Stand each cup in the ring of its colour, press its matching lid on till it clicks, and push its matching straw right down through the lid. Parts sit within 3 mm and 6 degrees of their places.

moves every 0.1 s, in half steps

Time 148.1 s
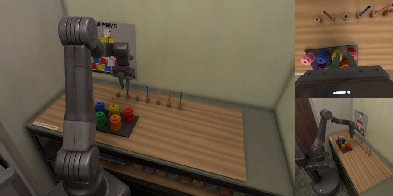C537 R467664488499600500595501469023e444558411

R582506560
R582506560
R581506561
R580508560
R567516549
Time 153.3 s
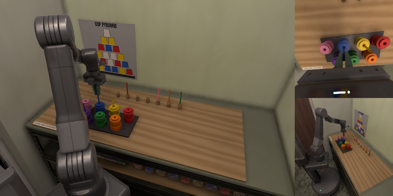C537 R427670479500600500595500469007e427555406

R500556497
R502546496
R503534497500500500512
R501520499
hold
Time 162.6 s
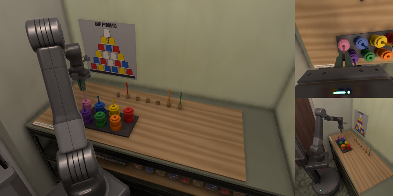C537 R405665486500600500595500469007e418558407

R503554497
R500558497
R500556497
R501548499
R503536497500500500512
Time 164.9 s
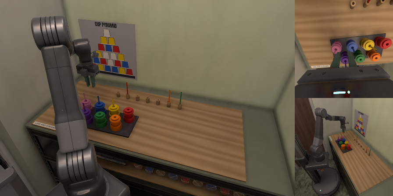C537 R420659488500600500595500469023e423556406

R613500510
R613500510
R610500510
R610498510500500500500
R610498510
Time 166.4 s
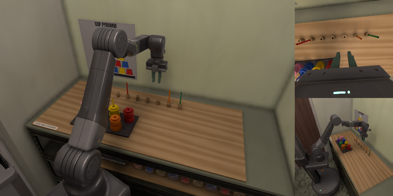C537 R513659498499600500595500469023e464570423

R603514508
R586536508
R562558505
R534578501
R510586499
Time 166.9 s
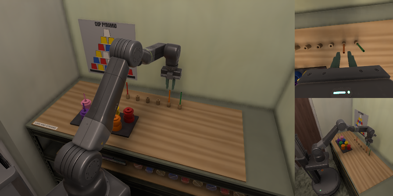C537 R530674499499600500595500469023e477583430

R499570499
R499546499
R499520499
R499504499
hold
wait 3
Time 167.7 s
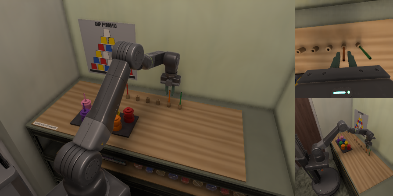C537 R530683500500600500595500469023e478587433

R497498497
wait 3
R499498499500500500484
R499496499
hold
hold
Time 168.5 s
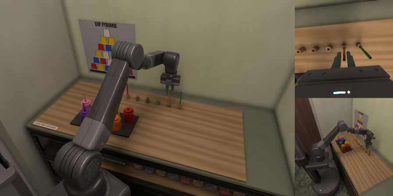C537 R530683500500600500595500469008e478586432

hold
R500494497
R500474497
R499452499
R497430497
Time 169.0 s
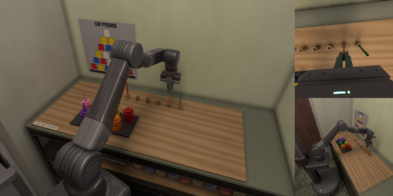C537 R530678499500600500595500469007e477584431

R490422493
R464436476
R438460459
R423474449
R416484444
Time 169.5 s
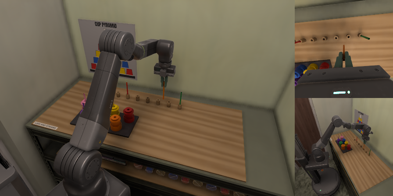C537 R518663492500600500595500469007e468570421

R412486443
R412486443
R412486443
R413488441
R413486441
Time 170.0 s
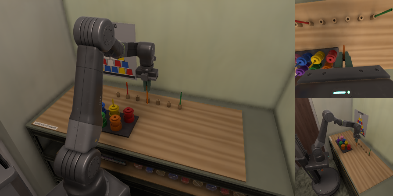C537 R496660478500600500595500469007e454556406

R413486441
R412486443
R412486443
R415486443
R415488443
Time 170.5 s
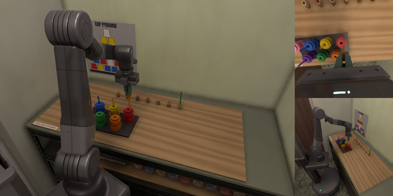C537 R470657461500600500595500469007e443547388

R417492446
R427496450
R452508466
R474518481
R489514494
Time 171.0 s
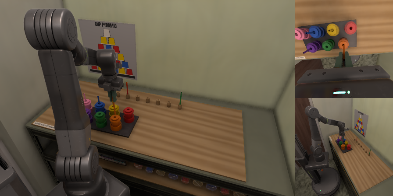C537 R454657450500600500595500469007e438544377

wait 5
R501500499
hold
R501500499
hold
hold
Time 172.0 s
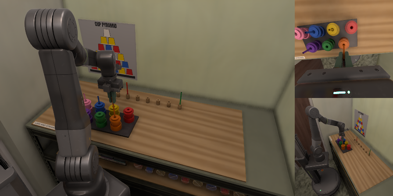C537 R453658450500600500595500469007e438544378

R501510499
R501522499
R499530499
R499534499
R500544497
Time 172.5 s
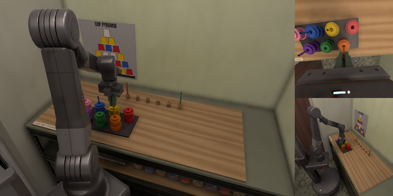C537 R453665450500600500595500469007e438545382

R501554499
R501558499
R501554499
R500546497
R500536497500500500512
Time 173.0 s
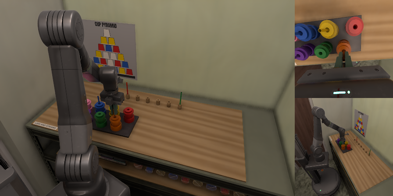C537 R453678450500600500595500469007e438548392

R500520500
hold
hold
R500500497
hold
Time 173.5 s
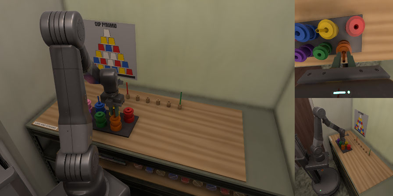C537 R453680450500600500595500469019e438549395

hold
hold
R501474499500500500504
R501446499
R504424499
R510412502
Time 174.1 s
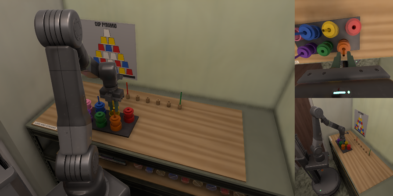C537 R453670450500600500595500469023e438546387

R526416511
R549434520
R571460533500500500500
R585482539
R592496543
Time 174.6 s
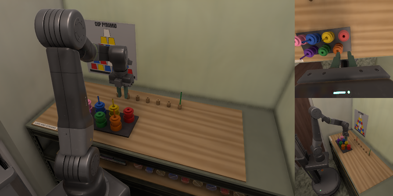C537 R466655456500600500595500469023e442546384

R594502543
R596506542
R593506542
R593504542
R593504542
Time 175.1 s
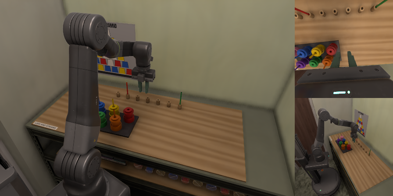C537 R494656470499600500595500469023e454553400

R593504542
R593504542
R593504542
R593504542
R593504542
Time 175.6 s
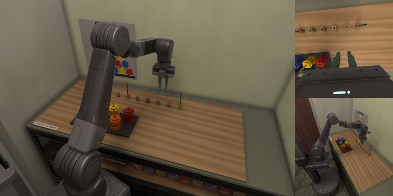C537 R518657481499600500595500469023e468564414

R593506542
R592514541
R585526539
R565544530
R542562519
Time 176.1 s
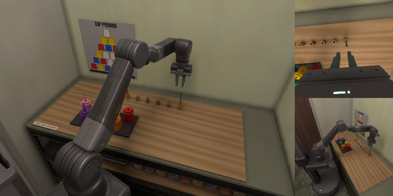C537 R544664493499600499595500469023e483583426

R519576509
R506580503
R499564499
R497542497
R497520497
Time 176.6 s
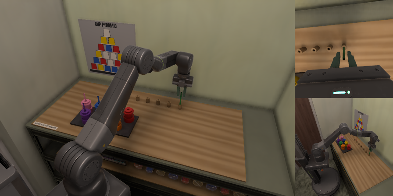C537 R547682494500600500595500469023e487591431

hold
hold
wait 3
R499496499
hold
hold
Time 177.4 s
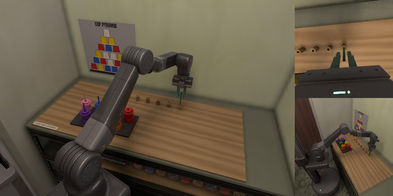C537 R546683494500600500595500469023e487591431

hold
R499498499500500500484
R499496499
hold
hold
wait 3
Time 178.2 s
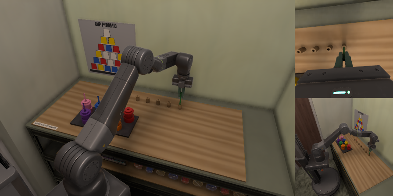C537 R546683494500600500595500469007e487591431

R499494496
R499474496
R499450499
R496428498
R485420495
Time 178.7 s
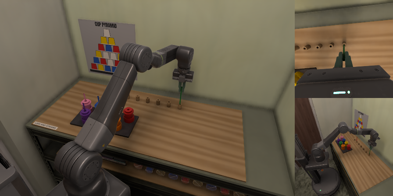C537 R546673494500600500595500469007e486587429

R455438484
R423462473
R402480468
R398486466
R397490465
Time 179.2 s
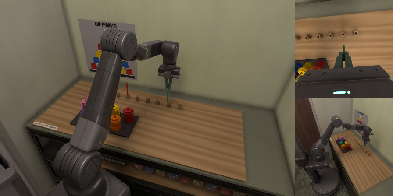C537 R526663487500600500595500469007e472570420

R397488465
R395488466
R395488466
R397490465
R397490465
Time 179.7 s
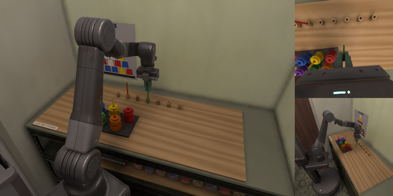C537 R494660477500600500595500469007e456557408

R398488466
R398488466
R397488465
R397488465
R398490463
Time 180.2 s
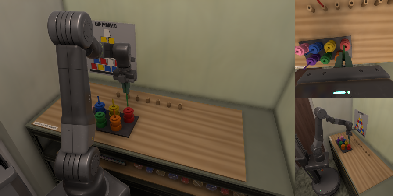C537 R466657468500600500595500469007e443549395

R398490463
R397488465
R398490466
R404496466
R413500471
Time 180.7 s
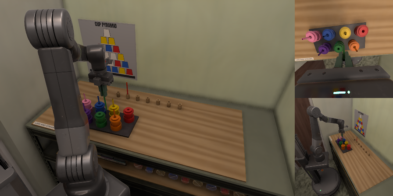C537 R441656460501600500595499469007e434545383

R437508479
R464516487
R485512492
hold
hold
hold
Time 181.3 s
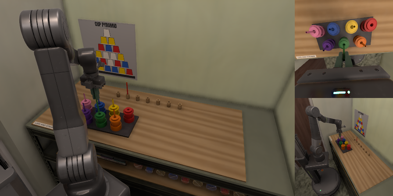C537 R431658457500600500595500469007e432545382

hold
R501500499
R503500500
R503500500
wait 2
R501512499
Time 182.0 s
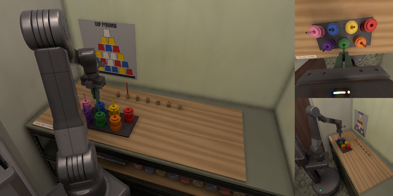C537 R431658457500600500595500469007e432545382

R501524499
R501530499
R500532497
R502542496
R501556499
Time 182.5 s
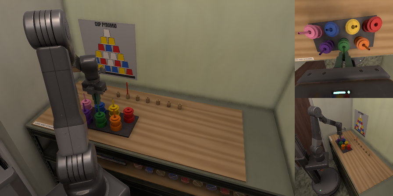C537 R431668457500600500595500469007e431547387

R501560499
R501556499
R501544499
R500534497500500500512
R500520497
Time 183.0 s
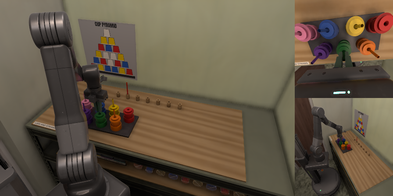C537 R431679457500600500595500469008e428550396

hold
R501504499
hold
hold
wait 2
R500474497500500500504
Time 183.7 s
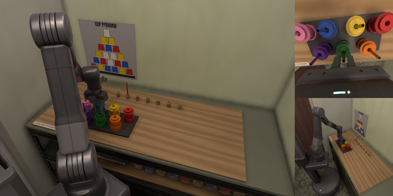C537 R431680457500600500595500469019e428551397

R501448499
R503426500
R505420506
R516442529
R528472553
